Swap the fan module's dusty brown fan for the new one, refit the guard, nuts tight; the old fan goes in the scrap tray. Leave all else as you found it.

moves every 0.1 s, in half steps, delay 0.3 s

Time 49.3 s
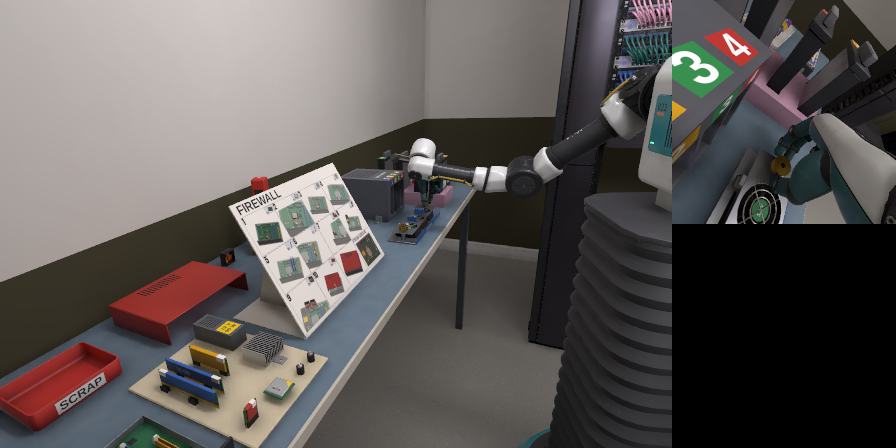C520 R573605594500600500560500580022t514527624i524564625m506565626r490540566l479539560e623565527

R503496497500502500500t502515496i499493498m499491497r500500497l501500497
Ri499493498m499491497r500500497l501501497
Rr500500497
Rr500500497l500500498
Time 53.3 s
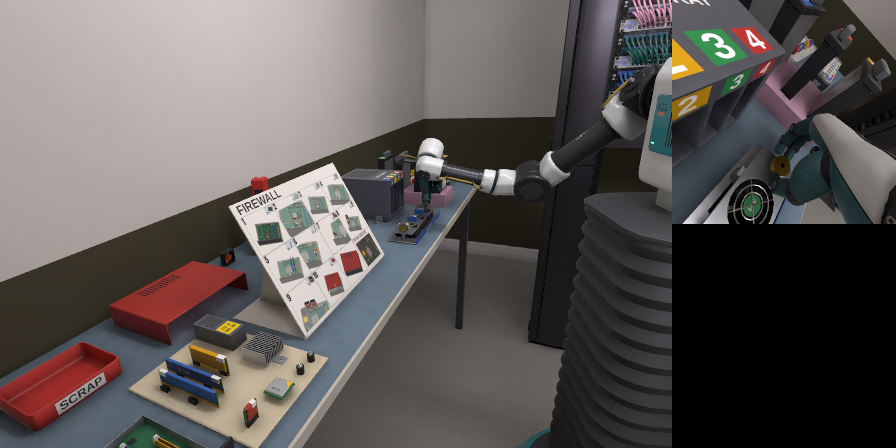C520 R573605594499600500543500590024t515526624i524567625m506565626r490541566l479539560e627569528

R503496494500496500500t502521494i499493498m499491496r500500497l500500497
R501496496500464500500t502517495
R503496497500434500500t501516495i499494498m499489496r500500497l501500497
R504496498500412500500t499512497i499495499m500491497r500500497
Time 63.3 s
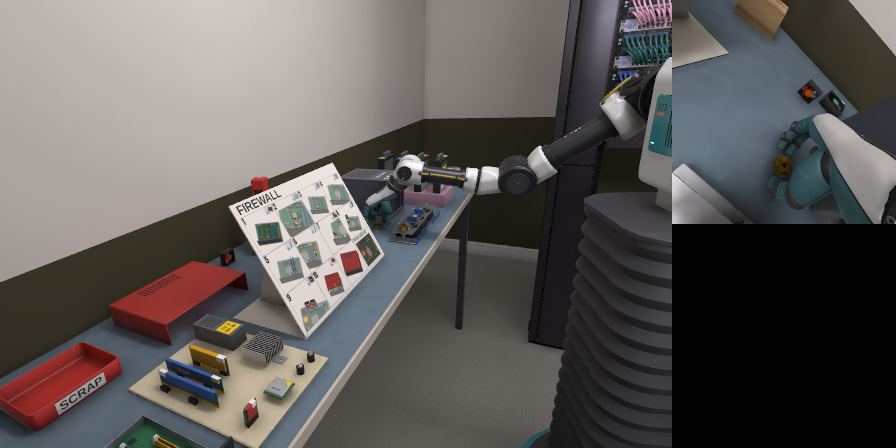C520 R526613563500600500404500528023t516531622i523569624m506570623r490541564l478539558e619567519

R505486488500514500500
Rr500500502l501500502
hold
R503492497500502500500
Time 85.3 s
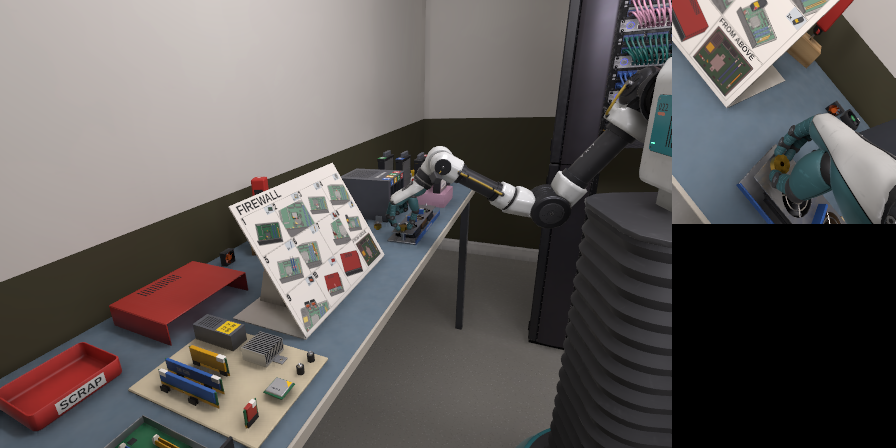C520 R543605535500600501400500494018t517531624i523563625m506565624r490542556l478542551e636585511

R499494499497390500500
R499494499497398500500
R499494499497416500500t499510497i500495499m500496499
R499494499499440499500t500499500i500499500m500499500
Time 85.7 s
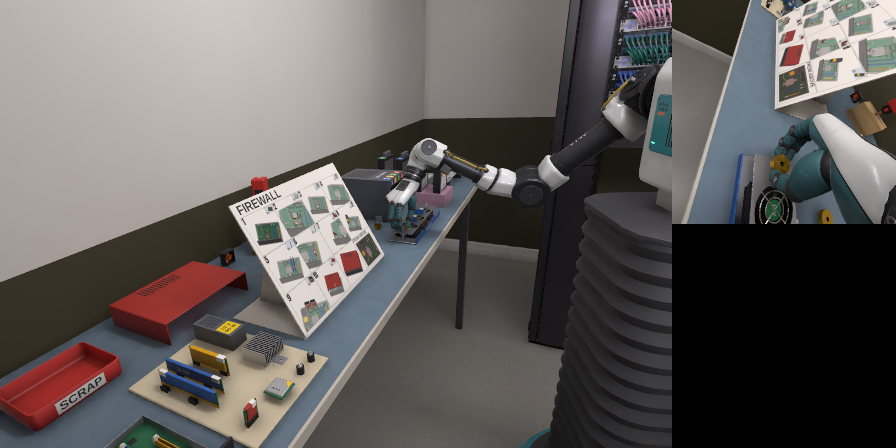C520 R543605535500600501436501423018t517531624i523563625m506565624r490543556l478542551e626572522

R500494497t499498500i500502500m500502500
R501494496500506500500t499496500i499504500m500504500
R503496497500538500500t498494500i499506500m500507500r500498502l500499501
R504496498499566499500t498494500i500506500m500504501r500497504l500500503
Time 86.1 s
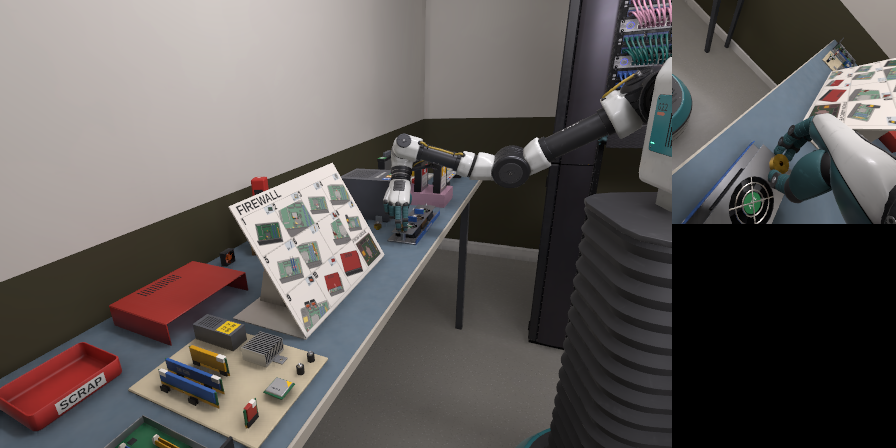C520 R543605535500600501474500403021t518529624i524565625m506565625r490543556l478542551e615560522

R505496497499584499500t498495500i500503500r500498507l500499504
R504496496500600500500t499498500r500500505
R503496497500610500500t499500500r500500503l501498505
R501496496499618501500m500501500r500500502l501498503
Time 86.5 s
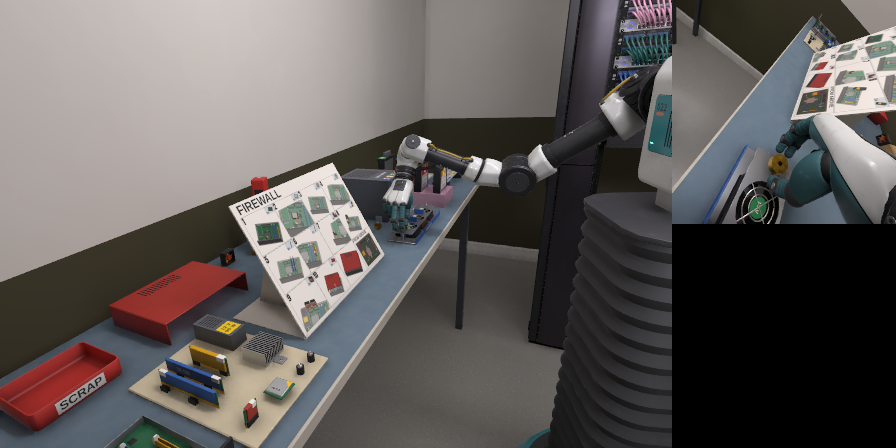C520 R543605535500600500438500421033t516522624i523571625m506571625r490541560l478541554e625571523

R500496494499622501500r500500502l501499503
R500496494501620501500r500500502
R500496494501618499500r500500502l500500501
R501498496501618499500l500500501
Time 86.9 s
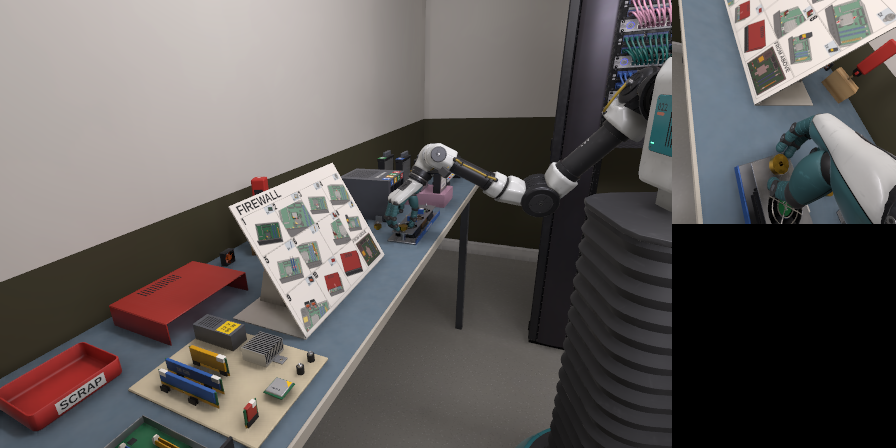C520 R543605535500600499400500490034t515522624i523571625m506571625r490541564l479539558e636584513

R500498497501622499500
R500498497501622499500
R498496496501624499500t500505500i500496500m500495500
R498496496501624499500
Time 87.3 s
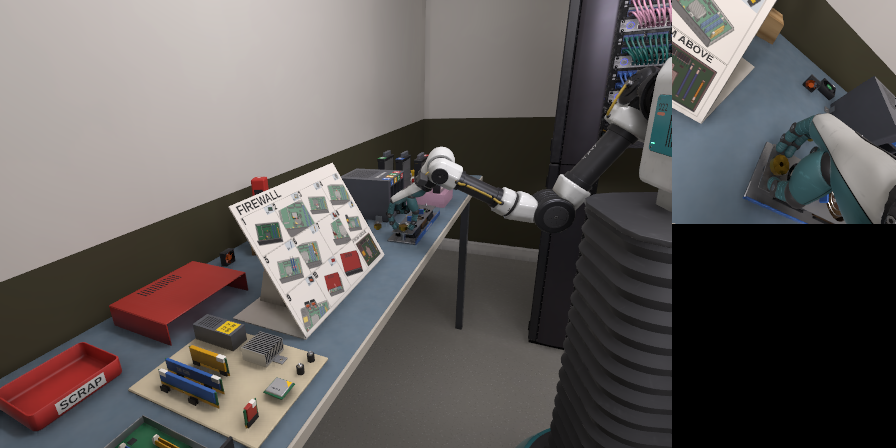C520 R543605535499600499426500567034t515522624i523571625m506572625r490541565l479539560e632586494

R500494497500620497500i500496500m500495500
R500494497500612497500t500504500i500496500m500495500
R501494499501600499500t500504500i500496500
R503494497501576499500t500500499i501500500m500499499
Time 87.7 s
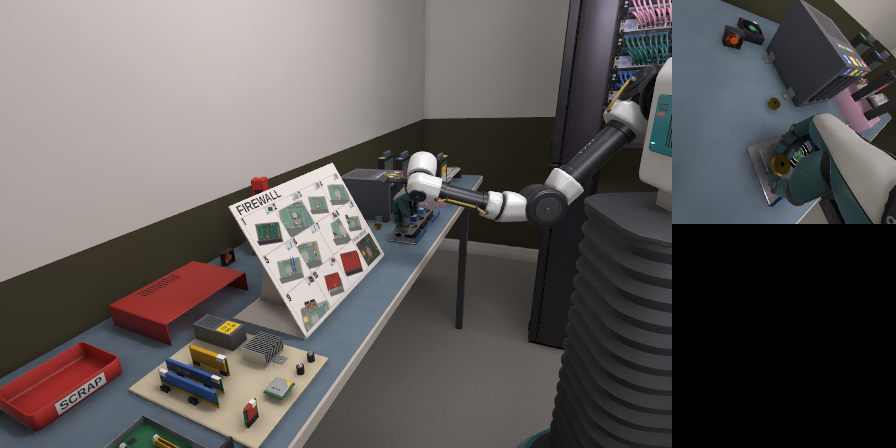C520 R543605535499600499503501600025t515527624i523567625m506567625r490541566l479539560e618575488

R504494496500548500500t500506498i500498499m499495498r500500499l500500499
R504494496500514500500t502515495i499494498m499491496r500500497l500500497
R503496497500482500500t502520494i498490497m499489496l501500497
R503496497500446500500m500490496r500500497
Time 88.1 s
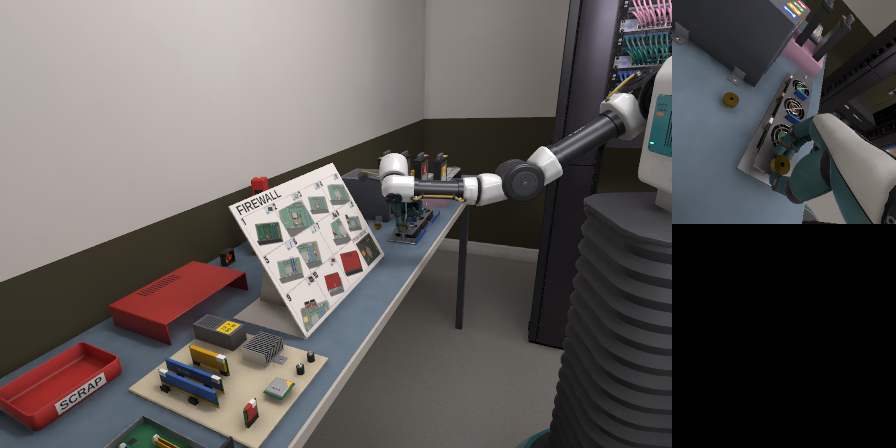C520 R543605535500600500555500584022t515529624i524565625m506566625r490541565l479539559e606560491

R503496497500420500500t501519494i498490497m500490496r500500497l501501498
R503496497500398500500l500500498
R501496499500388500500r500500497l500500498
R501496499501380501500i499489497l500500498
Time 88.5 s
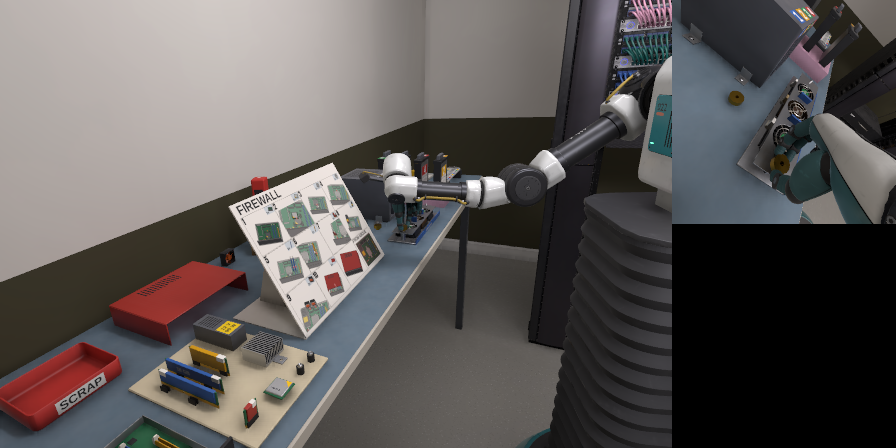C520 R543605535500600500526500597018t516531623i523564625m506564625r490541562l479539556e613569489

R503496500501378501500r500501497l500501498
R503496500501376501500
R501496499500378500500t500519493i498490497l500501498
R501496499500380500500i498491497r499501498
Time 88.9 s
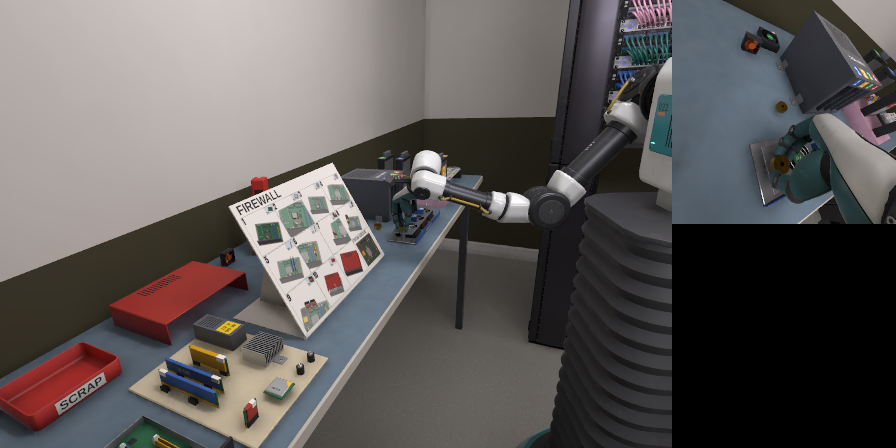C520 R543605535500600500448500585017t516531624i524564625m506564625r490541559l479540553e628583490

R500496500500382500500
R500496500500382500500
R500496500500378500500
R500496500500378500500
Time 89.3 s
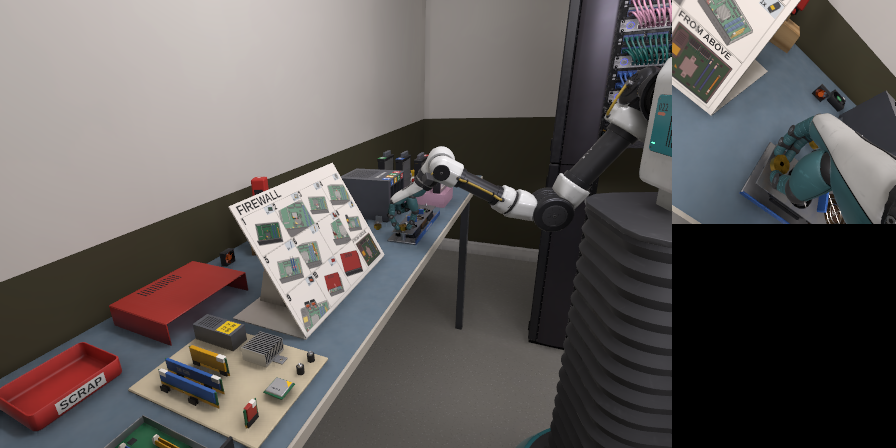C520 R543605535500600500402500518017t516531624i524563625m506563625r490542556l478541552e636586506

R500496500499382499500
R499496499499390499500
R499496499497398500500
R499496499497416500500t499511497i499495499m500495499
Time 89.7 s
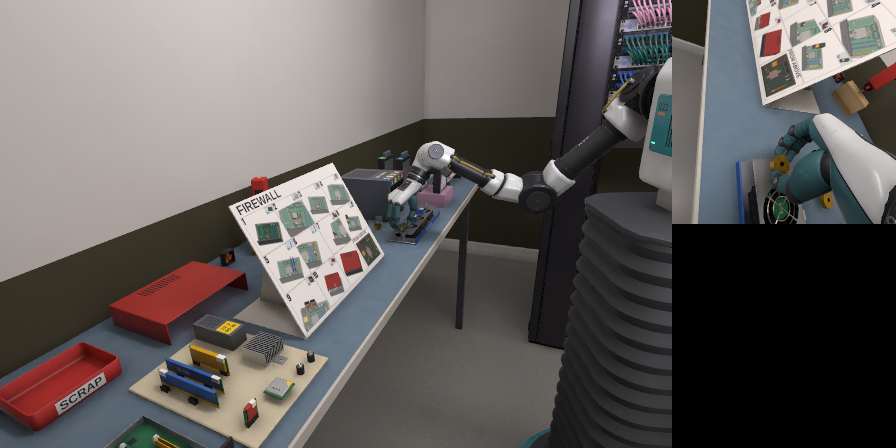C520 R543605535500600501421501438017t516531623i524563625m506563625r490542556l478541551e631576521

R500496497499436499500t499501500i500499500m500499500
R500496497500460497500t499498500i500502500m500502500
Rt498496500i500503500m500504500
Rt498495500i500506500m500507500r500499502l500500502
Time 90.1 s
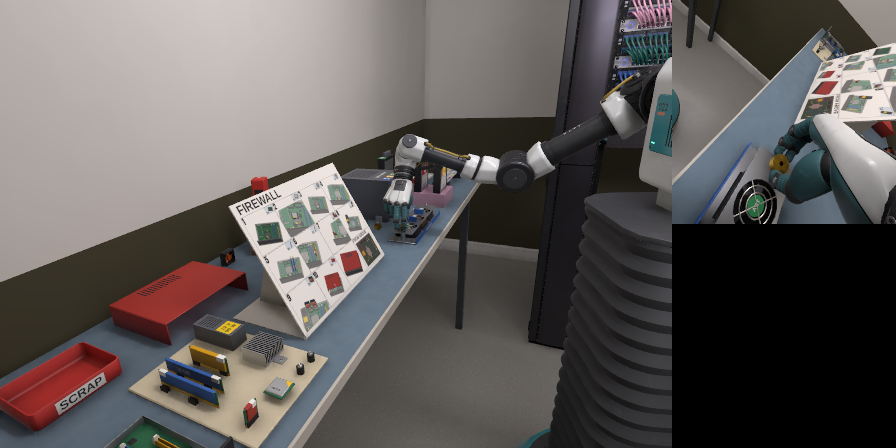C520 R543605535499600500470500405019t518530624i524564625m506563625r490542556l478541551e616561522

R505494497t498494500i500506500m500506500r500499504l501498503
R505494497500500500500t499496500i500504500l500498505
Rm501502500r500499506l500499503
Rl500500502
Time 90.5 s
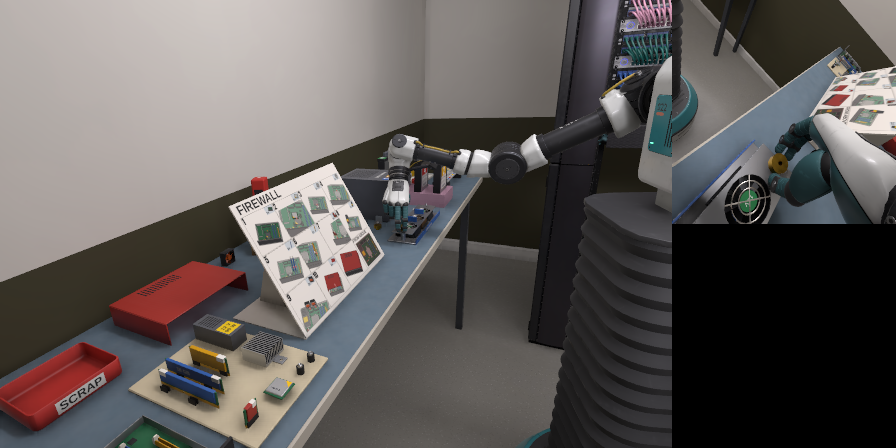C520 R542605535500600500477500403030t516524624i524570625m506569625r490541558l478540553e614558521

R503496497501512499500r500500504l501500502
R504496498500528500500r500500502
R505496497500552500500r500500502l501500502
R504496498500574500500l500500502
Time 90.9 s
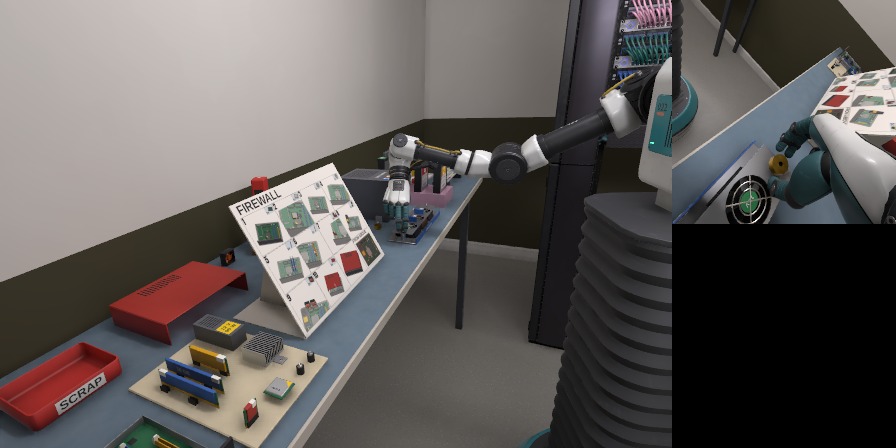C520 R543605535500600500475500403034t515522624i524572625m506571625r490540564l478539557e615559522

R504496496500592500500
R504498496500606500500
R503498494500614500500
R500496494500618500500
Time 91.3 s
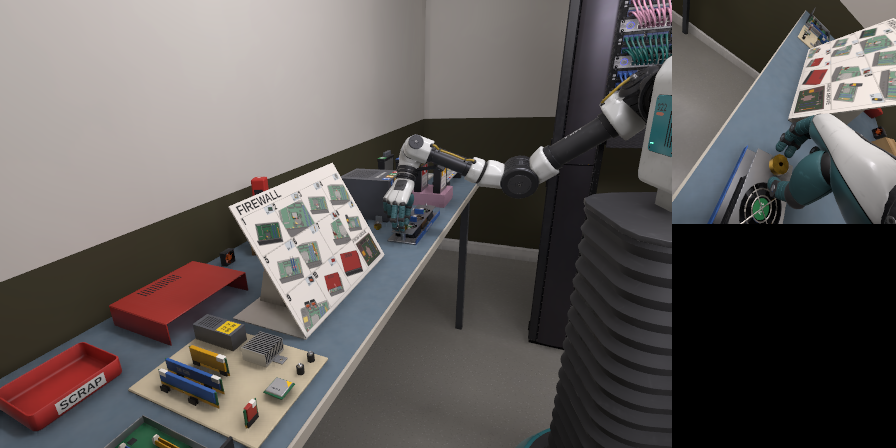C520 R543605535500600500433500426034t515522624i524572625m507571625r490540566l478539559e627573523

R500496494500620500500
R500496497501618501500
R500498497501618501500
R500498497501620499500
